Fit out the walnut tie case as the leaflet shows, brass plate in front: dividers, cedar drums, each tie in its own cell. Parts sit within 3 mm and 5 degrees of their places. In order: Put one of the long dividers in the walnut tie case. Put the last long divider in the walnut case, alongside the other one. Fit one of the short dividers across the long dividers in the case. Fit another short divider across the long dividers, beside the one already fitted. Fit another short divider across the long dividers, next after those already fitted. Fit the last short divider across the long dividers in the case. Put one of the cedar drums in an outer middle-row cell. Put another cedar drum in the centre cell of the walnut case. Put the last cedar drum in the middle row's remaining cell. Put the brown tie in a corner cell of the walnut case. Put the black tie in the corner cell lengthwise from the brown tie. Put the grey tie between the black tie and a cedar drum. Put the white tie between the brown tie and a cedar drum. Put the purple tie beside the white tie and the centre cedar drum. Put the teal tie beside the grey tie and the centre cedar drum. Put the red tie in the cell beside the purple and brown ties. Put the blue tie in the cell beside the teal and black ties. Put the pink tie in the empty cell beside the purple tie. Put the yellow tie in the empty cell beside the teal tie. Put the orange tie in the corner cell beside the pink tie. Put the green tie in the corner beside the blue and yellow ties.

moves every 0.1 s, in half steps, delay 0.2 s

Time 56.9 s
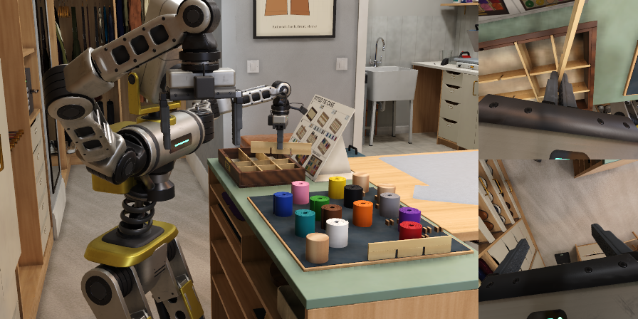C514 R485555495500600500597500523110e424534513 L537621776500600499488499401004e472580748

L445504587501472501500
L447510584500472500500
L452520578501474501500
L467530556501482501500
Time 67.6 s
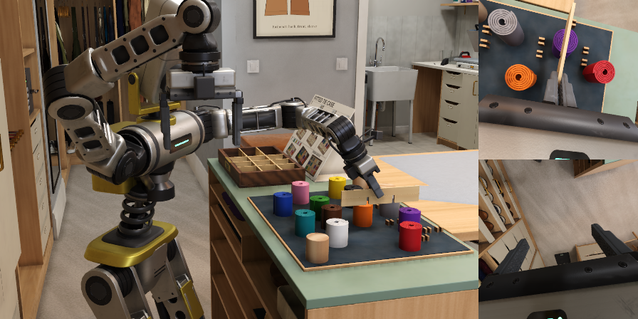C514 R485555495500600500597500523110e424534513 L596620631553584508516499401004e543575695

L474500611500504503500
L474500611
L473500609501502501500
L471498608500502500500
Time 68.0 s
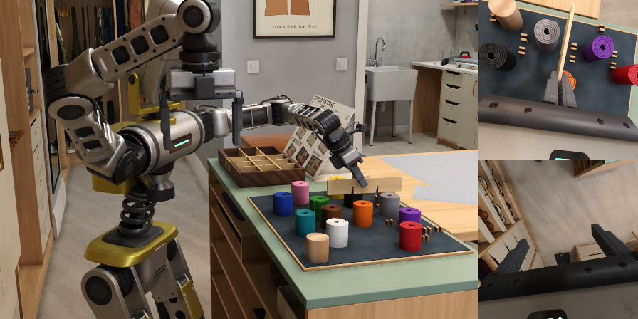C514 R485555495500600500597500523110e424534513 L590620655553585507514499401004e532577717

L473498609500502500500
L474498608500502500500
L474498605501504501500
L477498592
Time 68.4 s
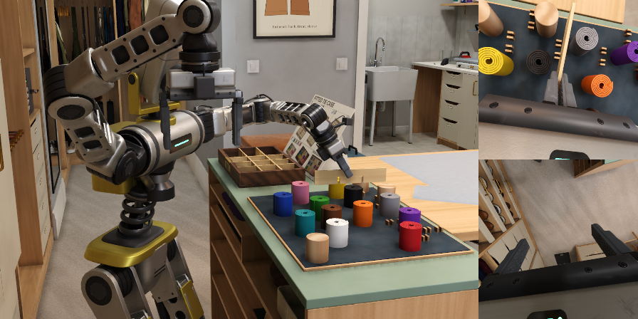C514 R485555495500600500597500523110e424534513 L584619678553585506513499401004e515579734

L482498572
L489500543
L494500519
L499500504
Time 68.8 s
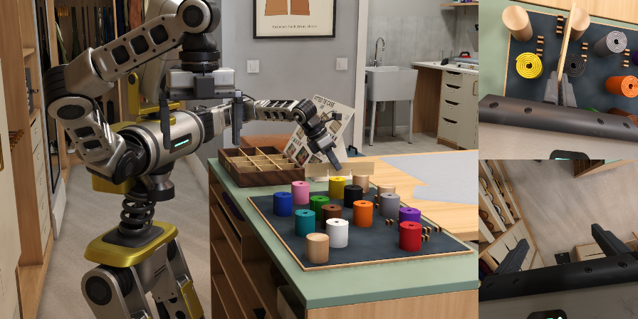C514 R485555495500600500597500523110e424534513 L580619693553585506511500401004e501580742

hold
hold
B500500505
B500500519
B500500537
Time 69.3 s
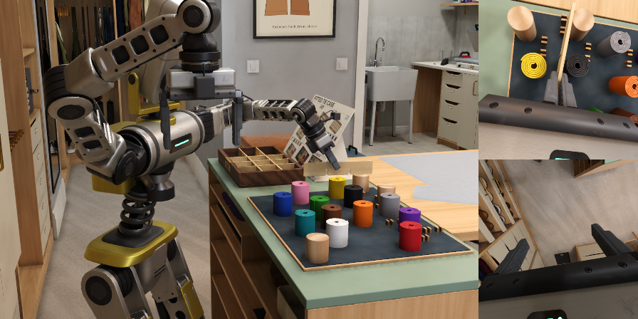C514 R486555495500600500597500523110e425534513 L580619695553585506512500401004e500580742

R503500503 L500500503 B500500551
L499500504 B500500556
B500500551
B500500538
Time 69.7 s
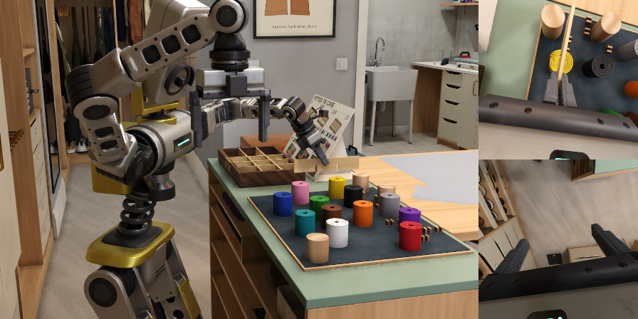C514 R503555503500600500593500536110e440534512 L569619713551585513525500403004e484580750

L501500499 B500500519
L503500497
R497500497 L501500496
hold
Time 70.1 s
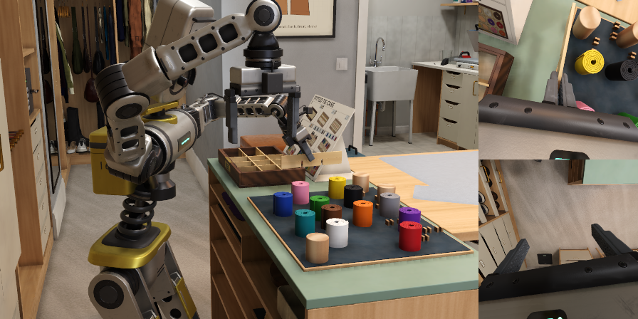C514 R512555508500600500590500543110e448534513 L563619722550585516532500405004e475580753

hold
hold
hold
L489500522
L476500548500502500500
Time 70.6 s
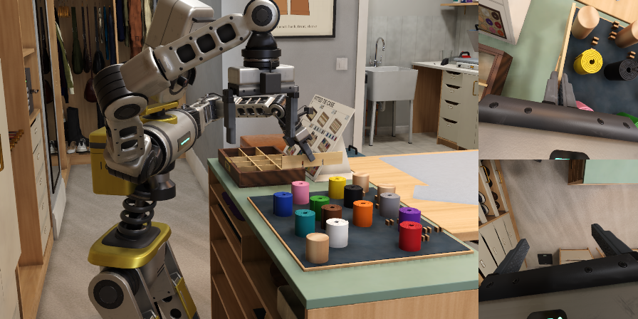C514 R512555508500600500591500542110e448534513 L563619722550585516531500405004e476580753

L465500573
L456502589500502500500
L452502597500502500500
L452502597500502500500e422512495
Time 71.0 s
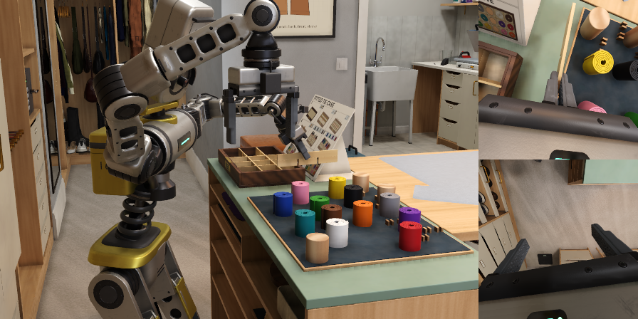C514 R512555508500600500591500542110e448534513 L558619733550585516531500405004e462581754

L452502597500502500500
L452502597500502500500
L451502598500502500500
L452502597501502499500
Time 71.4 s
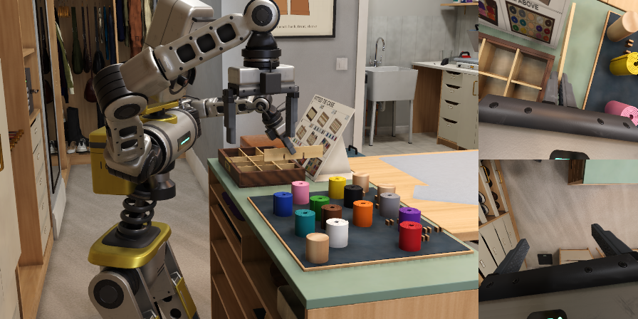C514 R512555508500600500591500542110e448534512 L547620754551585515529499404004e447583753

L452502597503502500500e468512491
L452502597501504501500
L452502597
L452502597500502500500
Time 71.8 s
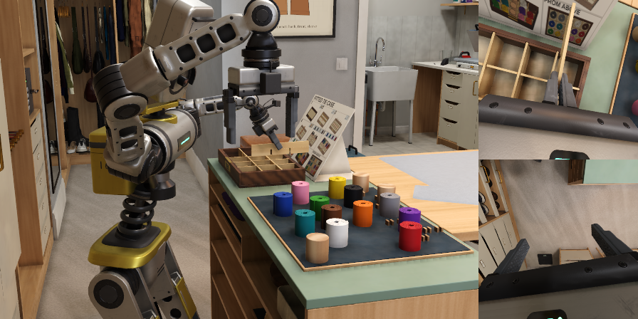C514 R512555508500600500591500542110e448534512 L537620775551585514527500404004e439585750

L452502597501502499500e500510500
L454502598501502499500e509510502
L454500598e523508507
L455502596501502501500
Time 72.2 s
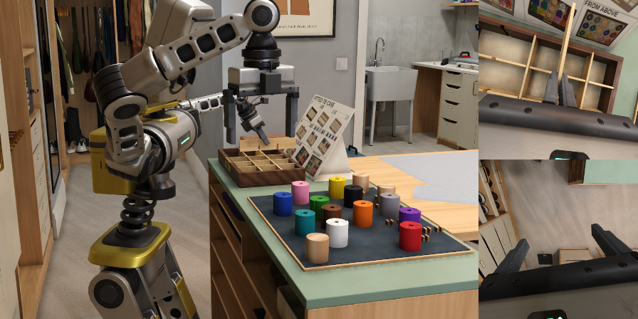C514 R512556508500600500591500542110e448534513 L527621796552585513525499403004e439586750

L455510594501504501500
L457516588
L469526563
L482532535
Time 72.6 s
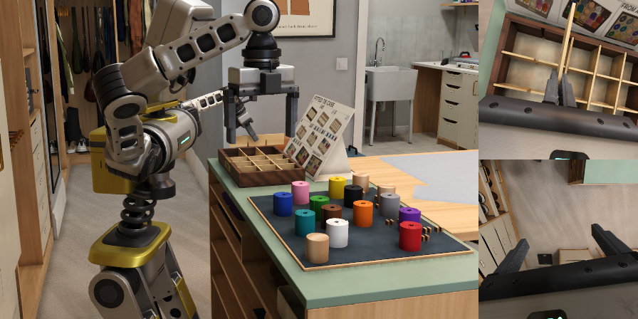C514 R512555508500600500591500542110e448534512 L517622816552585511522499403004e447586752

L492522515
L499508504
hold
hold
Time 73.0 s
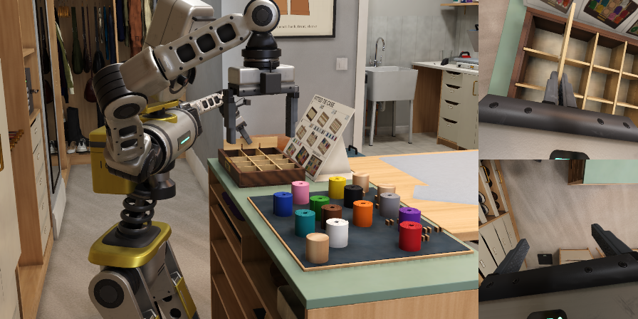C514 R512555508500600500591500542110e448534512 L514627823552585512523500403004e450586753

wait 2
L504508501500502500500
L509514502500504500500
L506518502
L501522501
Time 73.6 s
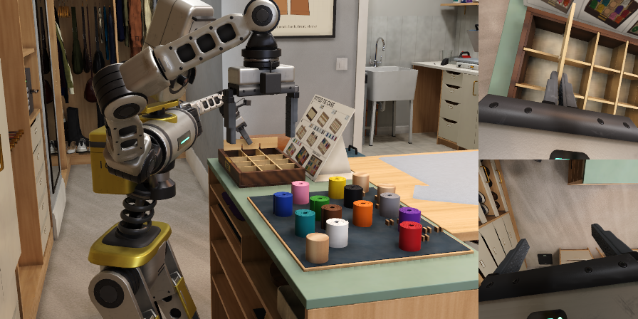C514 R512555508500600500591500542110e448534512 L514628823552585511522500402004e452586753

L500526500
L499532499
L499536499
L500538500
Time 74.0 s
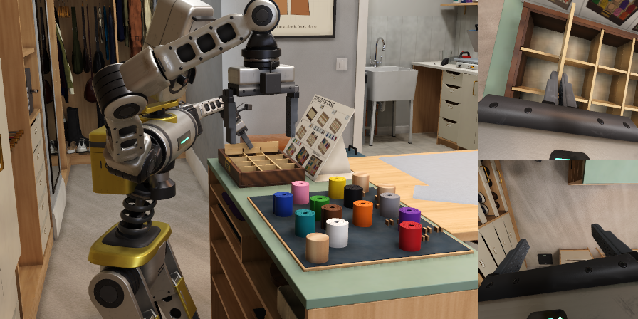C514 R512555508500600500591500542110e448534512 L515633823552585511521500402004e452588753

L500532500
L500522500
L499512499
hold
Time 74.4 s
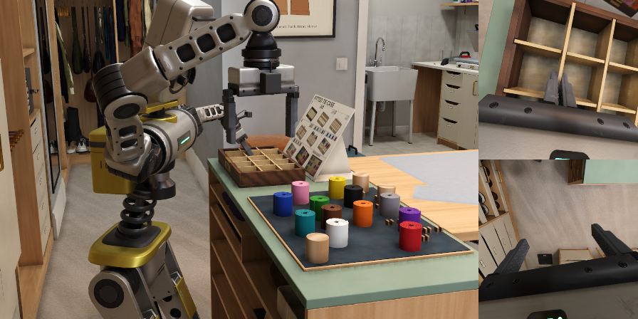C514 R512555508500600500591500542110e448534512 L515640823552585511521500402004e453590753

hold
L499504499500502500514
hold
L500502500499500499500
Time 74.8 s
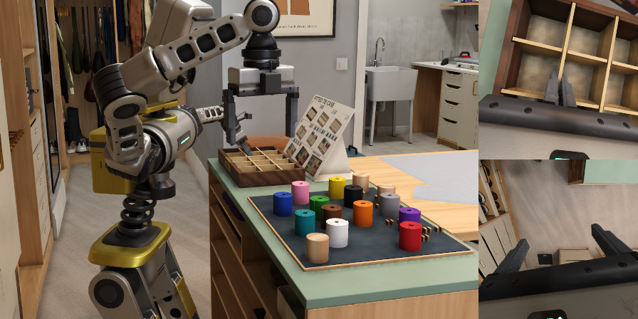C514 R512555508500600500591500542110e448534512 L515641823552585511521500402004e453590753

hold
L500494500500500500500
L500474500e496500499
L503450497e492490501
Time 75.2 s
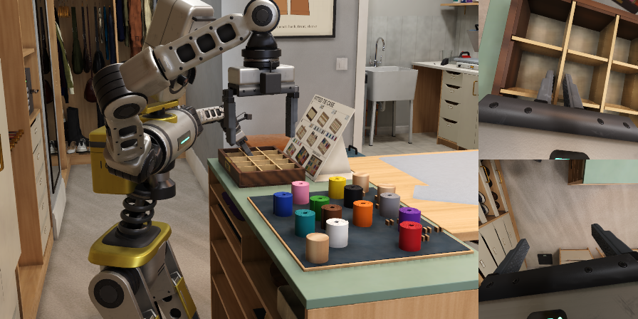C514 R512555508500600500591500542110e448534512 L515641823552585511521500402018e453590753

L513430479499500501500e482480500
L526422459500502503540
L538442435499502504540
L549472418499502504540
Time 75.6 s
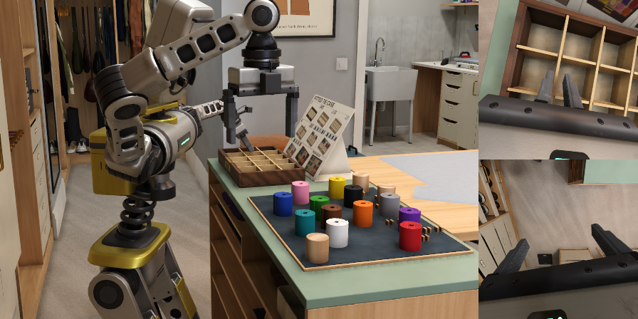C514 R512555508500600500591500542110e448534513 L517630820551585511521500402018e449587753

L555492410499502504520
L557500409498504506500e491498498
L558502407498504506500e504500501
L559500408498504506500
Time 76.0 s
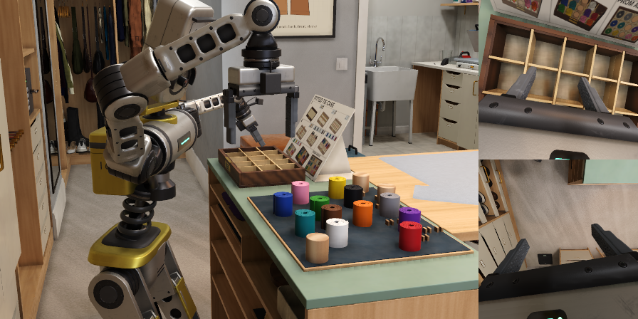C514 R512555508500600500591500542110e448534513 L527624803548587510519501402074e445585752

L561500410
L564500412499502504500
L565502414498502506500
L567502415498504506500
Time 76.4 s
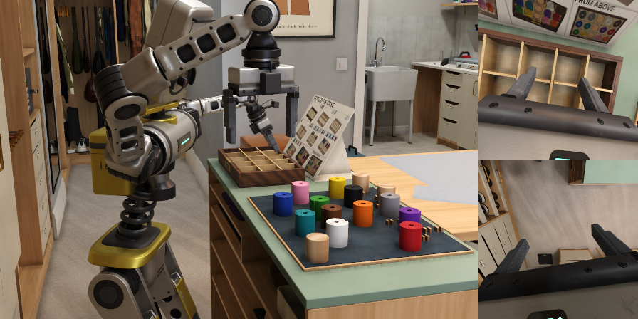C514 R512555508500600500591500542110e448534513 L540624783545589508517500402074e449583753

L568500416498504506500
L568500416498504506500
L571500419499502504500
L574502422500502506500
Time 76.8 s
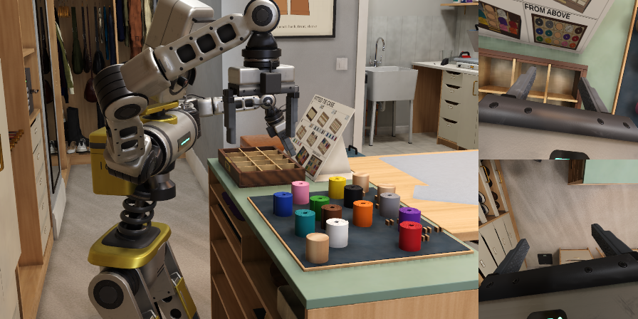C514 R512555508500600500591500542110e448534513 L554624765541591506515500401074e461581754

L578500427500504506500
L581500430499504504500
L584500432499502504500
Re501500499 L585500434500502506500e597492466
